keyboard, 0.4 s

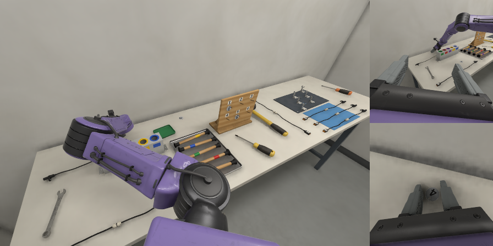R -397 606 646, -56 71 42, 60 0 80, 38. L -484 313 -112, 11 7 99, 96 25 -13, 94. Head -78 39. Camera 624, 0 63 78, 100 0 0

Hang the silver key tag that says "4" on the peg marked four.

R> r2 s1 x11
